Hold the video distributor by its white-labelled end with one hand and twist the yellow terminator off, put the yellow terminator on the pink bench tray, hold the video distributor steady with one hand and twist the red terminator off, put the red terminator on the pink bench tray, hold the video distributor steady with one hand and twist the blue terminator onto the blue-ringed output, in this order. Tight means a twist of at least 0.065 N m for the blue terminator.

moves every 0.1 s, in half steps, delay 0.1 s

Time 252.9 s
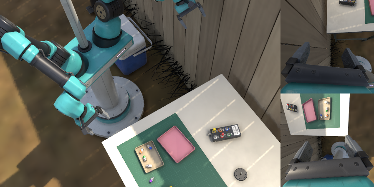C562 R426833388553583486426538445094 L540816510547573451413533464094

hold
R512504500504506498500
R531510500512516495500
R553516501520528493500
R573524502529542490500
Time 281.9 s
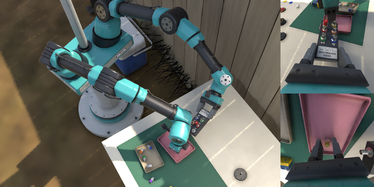C562 R514891378500600500559500581028 L546879414451547427430528566060

R503464502
R508444510496498495500
R517432519493496491500
R527424530492494490500
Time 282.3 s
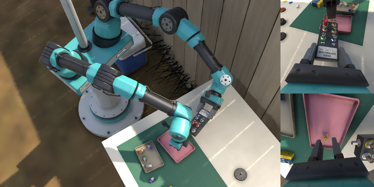C562 R515881379502600498558500582028 L546879414451547427430528566060

R535426539489492487500
R541432545489490484500
R546436551489490484500
R551444558490490485500
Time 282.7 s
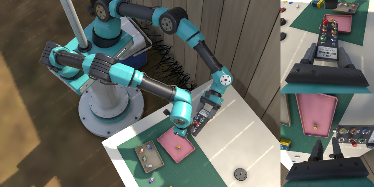C562 R523866388513599491552501585028 L546879414451547427430528566060

R550456560492490486500
R548484549494492487500
R538512534496496491500
R523528516499498495500
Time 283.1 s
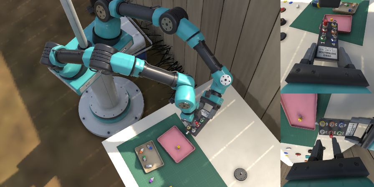C562 R533859400523596486547501588028 L546879414451547427430528566060

R511524504
R504516498
hold
hold
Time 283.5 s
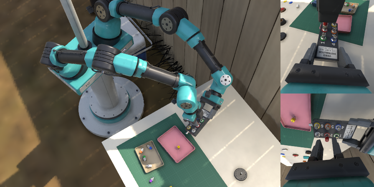C562 R536864401525596486547501588028 L546879414451547427430528566060

hold
R501506498
R503510499498500499500
R503516499
R504516498
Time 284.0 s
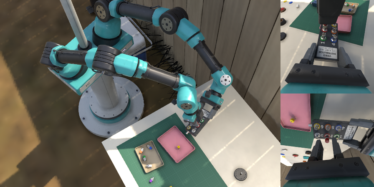C562 R536865401525596485547501588028 L546879414451547427430528566060

R504516498
R504512498
R503510499
R503508499
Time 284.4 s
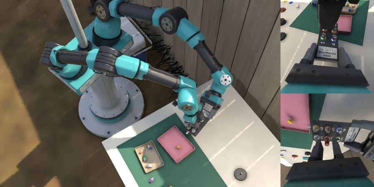C562 R537868400526596485547501588028 L546879414451547427430528566060

hold
hold
hold
R500500500500498500472
hold
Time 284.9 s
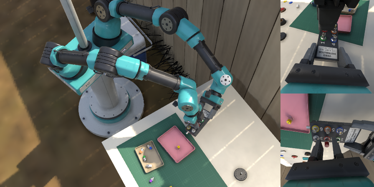C562 R537869400526596485547501588028 L546879414451547427430528566060

hold
hold
hold
hold
R499500502496488502500
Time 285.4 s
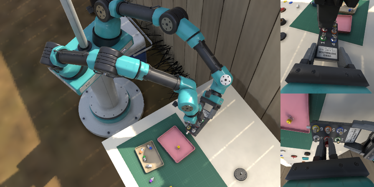C562 R537869400526596486546501589010 L546879414451547427430528566060

R499500502490464506500
R500500500484436511500
R500500500477414514500
R500500500475402515500
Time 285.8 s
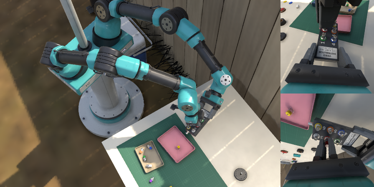C562 R537869400525596485521509597010 L546879414451547427430528566060

R500500500475398515500
R500502500475400515500
R500500500475400515500
R500500500477416514500
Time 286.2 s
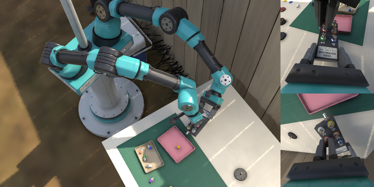C562 R537869400526595485448527581010 L546879414451548427430528565060

R500500500484434511500
R500502500489456507500
R499502497492474505500
R501500498498488503500
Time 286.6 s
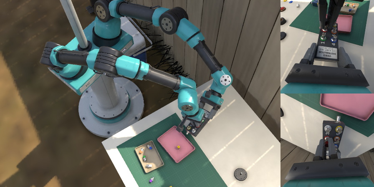C562 R537869400526595485414530542010 L546879414451548427429528565060

R501500498500496500500
hold
hold
hold
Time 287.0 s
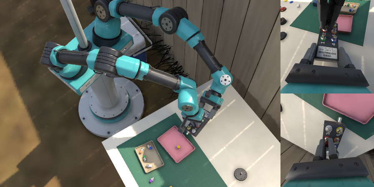C562 R537869400526596486412529537010 L546879413451547427429528565060

R500500500500504500500
R500500500503512499500
R500500500504514498500
R500498500
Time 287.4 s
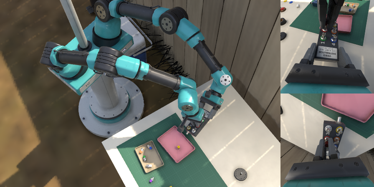C562 R537869400525596486414529542010 L546879414451547427430528565060

R497494501
R497490501
R497488501
R497488501
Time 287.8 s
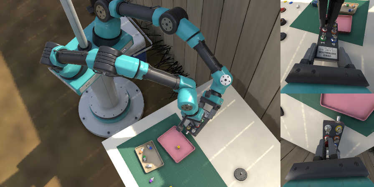C562 R537868400526596486415529544010 L546879413451547427430528565060

R497488501
hold
hold
R499498502
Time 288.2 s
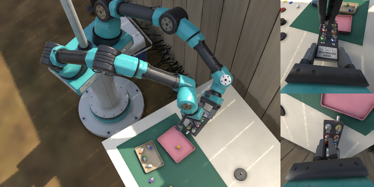C562 R536866401525596485415529544010 L546879414451547427430528566060

R495486501
R487476502499498502500
R467484492499490506500
R451504480500480512500
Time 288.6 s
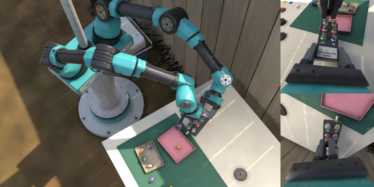C562 R534863401525596485414529542010 L546879414451547427430528566060

R441522470501470517500
R440538469501462522500
R438542468503458523500
R438544468506456522500
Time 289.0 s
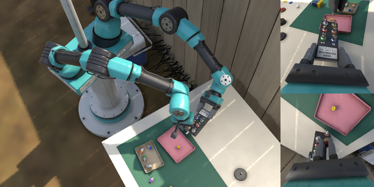C562 R522868394515598490403517520010 L546879414451547427430528566060

R441548470507456520500
R446550473509460517500
R459550478506468513500
R474546485505480508500
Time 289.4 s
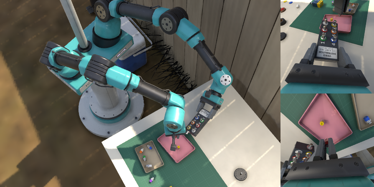C562 R509879388503600498401503490010 L546879414451547427430528566060

R489536496502490504500
R497526498501496503500
hold
R500504500
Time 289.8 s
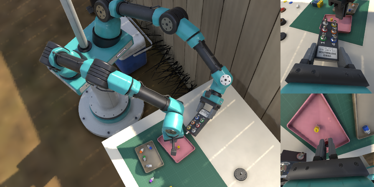C562 R507886387500600500402500482010 L546879414451547427430528566060

hold
hold
R500502500
R500508500
R500512500
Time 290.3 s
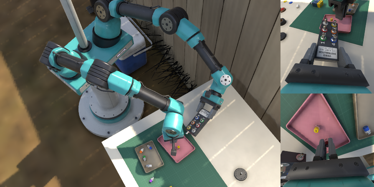C562 R507886387500600500402500482010 L546879414451547427430528566060

R500512500
R500510500
R500508500
R500508500
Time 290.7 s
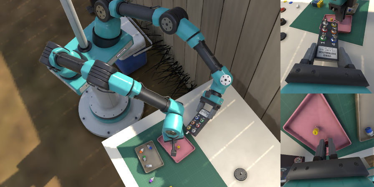C562 R507889387500600500402500483010 L546879414451547427430528566060

R500508500
R500506500
R500506500
R500506500
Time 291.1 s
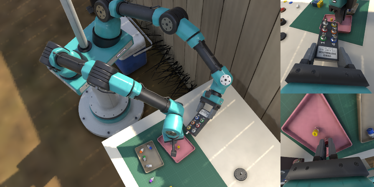C562 R507890387500600499402500483010 L546879414451547427430528566060

R500506500
R500500500 L500500500500500500500
hold
hold
hold
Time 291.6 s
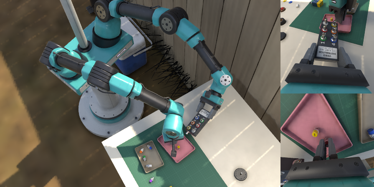C562 R507891387500600500402500483010 L546879414451548427430528566060

hold
hold
R500500500500500500520
hold
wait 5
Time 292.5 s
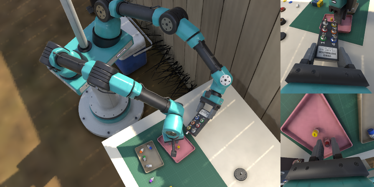C562 R507891387500600500402500483029 L546879414451548427430528566060

R500492500 L500500500499500502500
R498482499 L501502498501500505500
R491472495497496493500 L503504499502500508500
R481466489490492485500 L503504499503500511500
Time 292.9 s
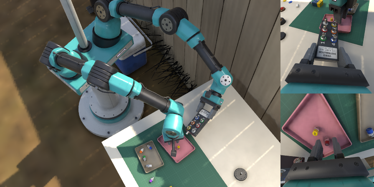C562 R507889387500600500402500483030 L546879413450547427430527566060

R468468483485486482500 L503502499505500512500
R457476479482478483500 L503504499506500513500
R448484478486472489500 L504504498506498513500
R447490480492472498500 L501504498505500515500
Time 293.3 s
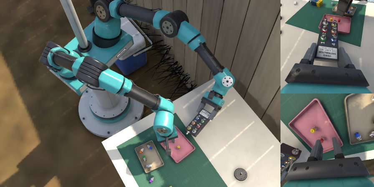C562 R501883383512599490405509471030 L547880413446546429428518567060

R442494480500472507500 L503504499505500515500
R440500480507472516500 L503506499506500513500
R449506484512478519500 L503504499506500513500
R462518489515484518500 L504502498506500510500
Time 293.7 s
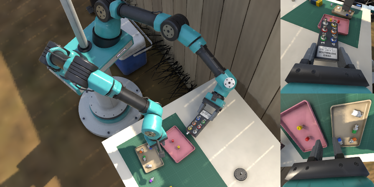C562 R488881379510599492413505451030 L547882413442544431426508567060

R477524496512490514500 L504504498504500509500
R492520498 L501504498
R500514500 L502502501501500503500
L500498500
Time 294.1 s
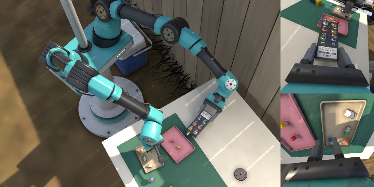C562 R483886377501600500417501445030 L548883413439543433426501567060

R500500500 L500498500499500502500
hold
R500500500500500500492
R498502499502504501500
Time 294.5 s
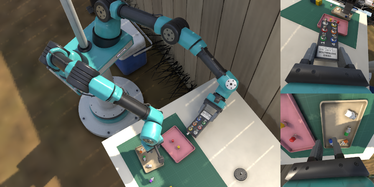C562 R483886377501600500417501445030 L548882413439543433426500567060

R497506498502508501500
R493508496499512502500
R493508496499514502500
R495508497500514500500
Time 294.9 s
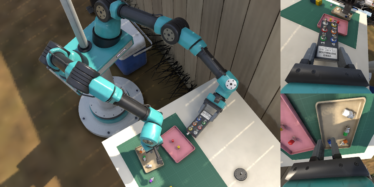C562 R482887376500600500413500451022 L548882413439543433426500567060

R495508497500512500500
R495508497500508500500
R497508498500504500500
R497510498
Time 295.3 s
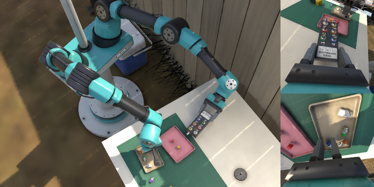C562 R481889376500600500409500457022 L548882413439543433426500567060

R497510498
R497510498
R496510500
R497510501
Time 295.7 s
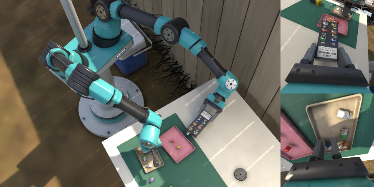C562 R480891375500600500409500458022 L548882413439543433426500567060

R498510499
R500510500
R500510500
R500508500
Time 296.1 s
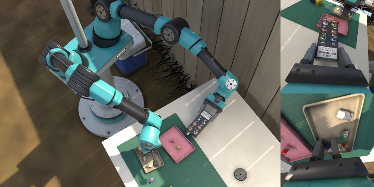C562 R480893375500600500409500458022 L548882413439543433426500567060

R500506500
R500504500
hold
hold
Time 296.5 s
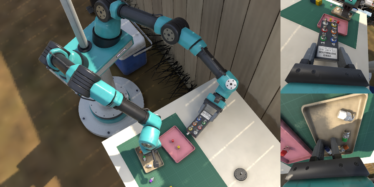C562 R480895375500600500409500458022 L548882413439543433426500567060

R500500500500500500478
hold
hold
hold
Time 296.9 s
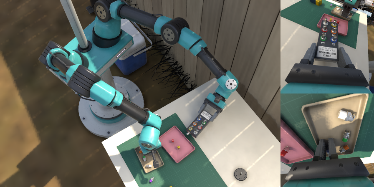C562 R480895375500600500409500458011 L548882413439543433426500567060

hold
R500494500
R500488500
R500482500
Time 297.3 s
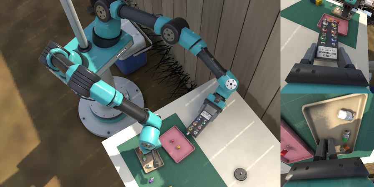C562 R480894375500600500409500458010 L548882413439543433426500567060

R500478500
R500478500
R500482500
R500488500
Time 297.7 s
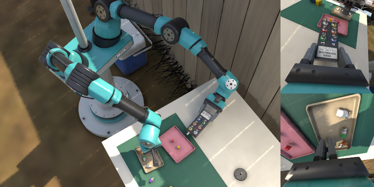C562 R480890375500600500409500458009 L548882413439543433426500567060

hold
hold
hold
hold
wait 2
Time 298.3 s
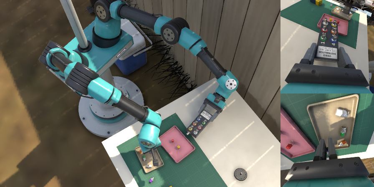C562 R480889375500600500409500458009 L548882413439543433426500567060

hold
hold
hold
R503480502503506499500
R508462507505514499500
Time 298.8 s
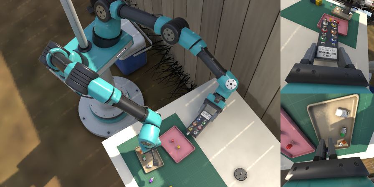C562 R480888375500600501409500458009 L548882413439543433426500567060

R516460516515534498500
R524468526527556498500
R530474532533570499500
R531478535537574501500
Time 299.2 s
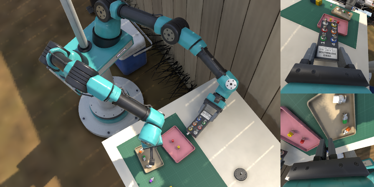C562 R484880379504599514401506489009 L548882413439543433426500567060

R531482535542576504500
R528484531543576507500
R529488529542574508500
R529488526543572509500
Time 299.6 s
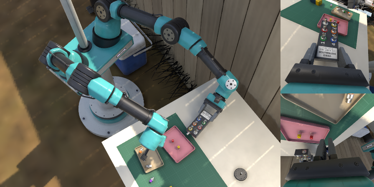C562 R490876387516591538411497545009 L548882413439543433426500567060

R529488526546572513500 L500500500
R527486525547570514500
R527486525551570516500
R526486523553568517500
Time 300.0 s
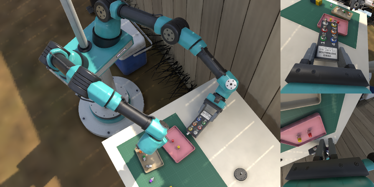C562 R496873393532577555447467578010 L548883413439543433426500567060

R526488523553564520500
R524488522555562521500
R524488522558562520500
R525486520559560521500
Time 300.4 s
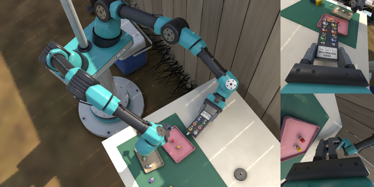C562 R502870398550560563493431572010 L548883413439543433426500567060

R525486517562558521500
R524486519563556519500
R525486517563552519500
R526486518568552519500
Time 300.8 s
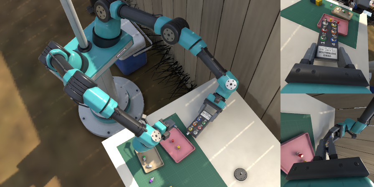C562 R508867402570540560529408528010 L548883413439542433426500567060

R525488517569548518500
R525486517569546518500
R525486517570546516500
R526486518572546512500
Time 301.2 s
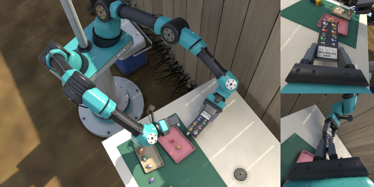C562 R514864406585522548541415467010 L548883413439542433426500567060

R528488519575544510500
R528488519575540507500
R532490521576540506500
R534492520574538505500
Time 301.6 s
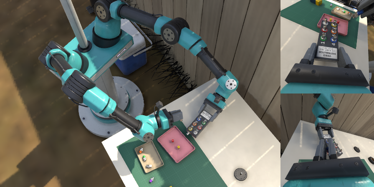C562 R520861410596508527527451417010 L548883413439543433426500567060

R535496519566532502500
R532502512552526498500
R528510507534518497500
R521512503517508499500
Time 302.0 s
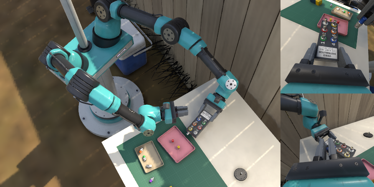C562 R527861414600501507507495400010 L548883413439543433426500567060

R512508503507504500500
R504502500
hold
hold
R512500495
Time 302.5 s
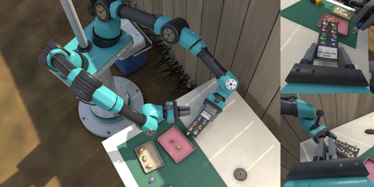C562 R530862414600501504504500400010 L548883413439543433426500567060

R525500489
R535502484498498499500
R541502482497498501500
R538504483
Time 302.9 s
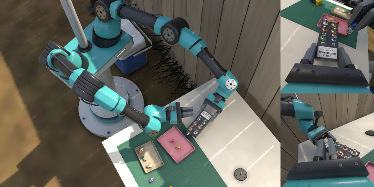C562 R534862412600500505505499400010 L548883413439543433426500567060

R530506488
R520506493
R513506498
R505506499
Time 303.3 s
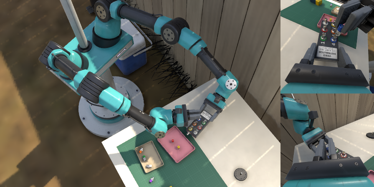C562 R541863409600501505505499400010 L548883413439543433426500567060

hold
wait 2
R500500500
R502502501
R501506503
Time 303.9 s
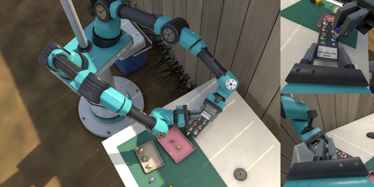C562 R542864409600501505505499400010 L548883413439543433426500567060

R499506502
R500506500
hold
R500504500
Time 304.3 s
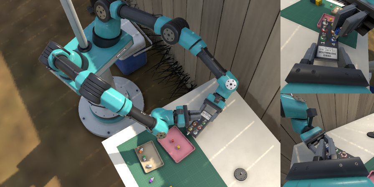C562 R542865409600501505505499400010 L548883413439543433426500567060

hold
R500502500
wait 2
R500502500500500500518
hold
